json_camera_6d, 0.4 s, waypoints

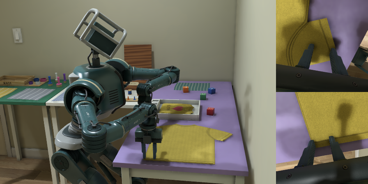R 50 274 1424, 4 95 31, 98 2 -20, 34. L 40 187 1686, 5 95 31, -98 -2 22, 38. Base. Camera 1497, -5 -95 -31
{"right": {"position": [0.050, 0.274, 1.424], "rotation": [0.198, -0.311, 0.929, 0.979, 0.022, -0.202], "gripper": 0.034}, "left": {"position": [0.040, 0.187, 1.686], "rotation": [-0.212, 0.308, -0.927, -0.976, -0.022, 0.216], "gripper": 0.038}, "base": [0.000, 0.000, 0.000]}

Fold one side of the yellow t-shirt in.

{"right": {"position": [0.050, 0.279, 1.426], "rotation": [0.198, -0.311, 0.929, 0.979, 0.022, -0.201], "gripper": 0.034}, "left": {"position": [0.040, 0.192, 1.688], "rotation": [-0.212, 0.308, -0.927, -0.976, -0.022, 0.216], "gripper": 0.038}, "base": [0.000, 0.000, 0.000]}
